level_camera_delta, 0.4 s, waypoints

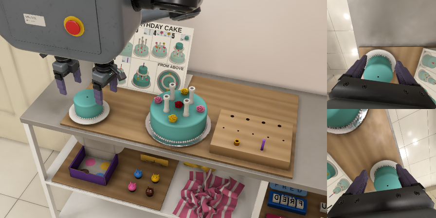R -209 916 1149, -4 100 2, -50 0 -87, 80. L -361 928 1223, 4 100 -2, 48 0 88, 80. Base. Camera 1054, 1 65 76, 100 -1 0

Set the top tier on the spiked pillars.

R485522500501499500500 L500511502500500500500 B500500500
